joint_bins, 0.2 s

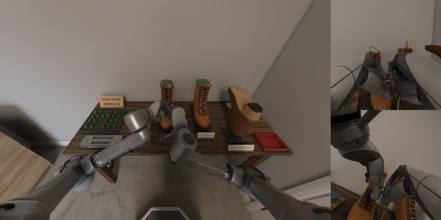R joints 27 25 -59 123 -42 -76 77, 586 -35 186, 74 15 -65, 67 -6 74, 0, tips 19 45 122, 19 59 123, 7 47 72, -11 45 65. L joints 32 28 -48 126 4 -65 78, 591 -20 182, 28 -59 -76, -93 5 -37, 6, tips 17 -35 122, 18 -67 124, 7 -47 80, -11 -43 71. Torso joints 671. Base. Head 0 42. Camera 138 0 617, 74 0 -67, 0 -100 0

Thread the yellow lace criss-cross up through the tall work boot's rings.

128 128 128 128 128 128 128 1 128 128 128 128 128 128 128 128 128 128 128 128 128 128 128 128 128 128 128 6 128 125 129 128 131 128 128 128 128 128 128 128 128 128 128 128 128 128
